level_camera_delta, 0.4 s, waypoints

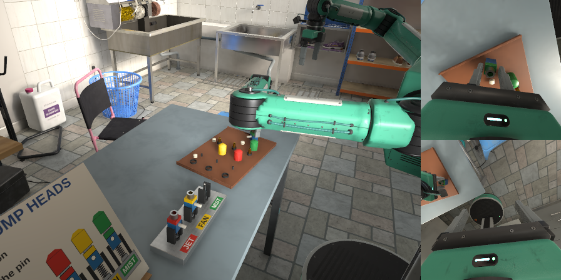R 420 325 1255, 0 100 0, 66 0 75, 110. L 203 594 1101, 1 100 0, 34 -1 -94, 36. Camera 642, 2 50 86, 100 -3 0

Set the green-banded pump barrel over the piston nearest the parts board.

R500500500500500500500 L500500500500500500485
